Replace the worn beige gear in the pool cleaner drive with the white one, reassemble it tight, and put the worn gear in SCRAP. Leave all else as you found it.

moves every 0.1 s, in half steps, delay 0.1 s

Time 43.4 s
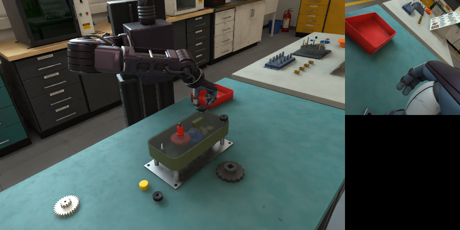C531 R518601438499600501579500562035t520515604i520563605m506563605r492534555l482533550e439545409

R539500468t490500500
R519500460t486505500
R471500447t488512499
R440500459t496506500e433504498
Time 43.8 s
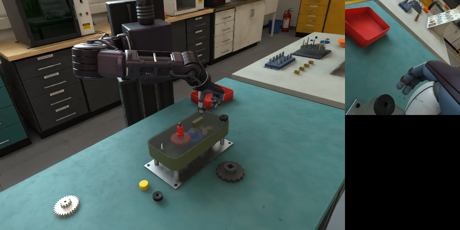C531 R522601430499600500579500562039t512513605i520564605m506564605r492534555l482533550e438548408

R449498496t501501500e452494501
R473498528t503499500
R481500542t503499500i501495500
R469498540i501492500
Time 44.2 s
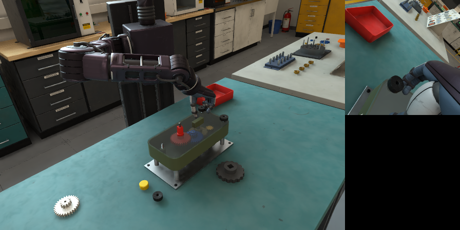C531 R514601429500600500579500561039t511515604i518571605m506564605r492534555l482533550e431547408

R461500532i501490500
R483500536i501492500m501493499
R536500553i501499500m500489498
R563500546i500502500e573482501
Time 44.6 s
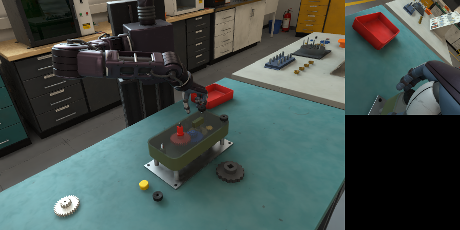C531 R510601436500600500579500562035t512515604i520561605m506566606r492534555l482533550e431545409

R552500513m500499500
R526500477
R517500464m500502501
R527500465t494500500
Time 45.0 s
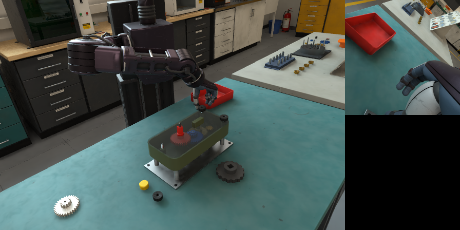C531 R518601437499600501579500562035t522515604i520563605m505563605r492534555l482533550e438546409

R539500468t490499500m500501500
R540500477
Rt488511499
R507500500t496506500
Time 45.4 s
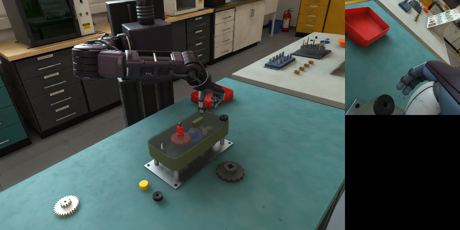C531 R524601432499600500579500562039t513512605i520563605m505564605r492534555l482533550e443548408

Rt500502500
Rt503500500
Rt503499500
hold
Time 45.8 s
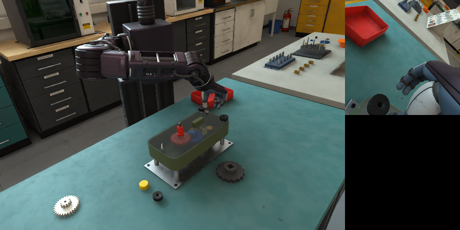C531 R524601432500600500579500562035t512516604i520563605m505564605r492534555l482533550e443548408

R482500488
R446498460e442504496
R432498461
R453498496
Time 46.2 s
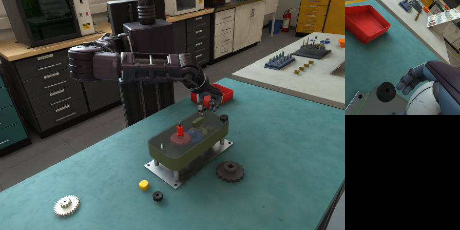C531 R516601426500600500579500562036t512515604i520563605m505564605r492534555l482533550e434549408

R476500529
R479500544
R468500541i503493500
R461500532i502490500
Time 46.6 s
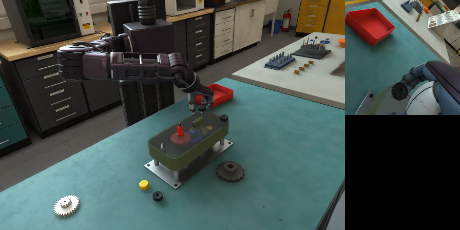C531 R511600433500600500579500562040t513515604i520565605m505571606r492534555l482533550e430547408

R485502535i501493499m501493499e499488503
R535502551i500499500m501489498e553478503
R563500546i499502500m500491498
R551500511m500499500
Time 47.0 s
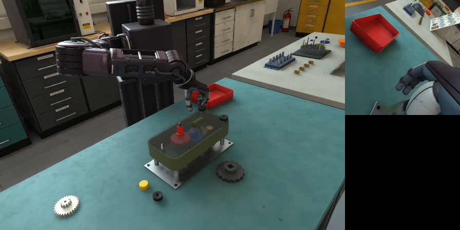C531 R515601440500600500579500562034t513515604i520562605m506562605r492534555l482533550e436544409

R529500478
R518500466i500501500
R527500465t493500500
R539500468t490499500m500501500
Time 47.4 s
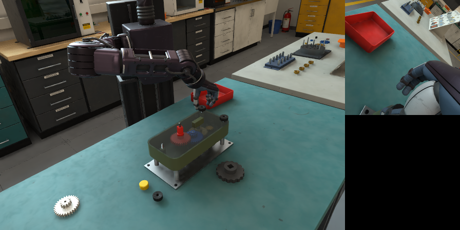C531 R520601435499600500579500562043t522507605i520564605m506563605r492534555l482533550e439547408

R520500462t489504500
R472500449t488511499e459510497
R439498457t496506499
R448498495t500502500
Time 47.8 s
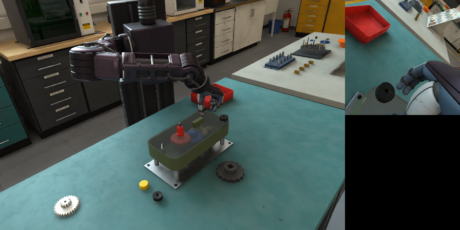C531 R515600426500600500579500562036t509516604i519566605m506564605r492534555l482533550e434549408

R473500528
R481500542
R469500540t501499500i502492500
R459500533i502490499
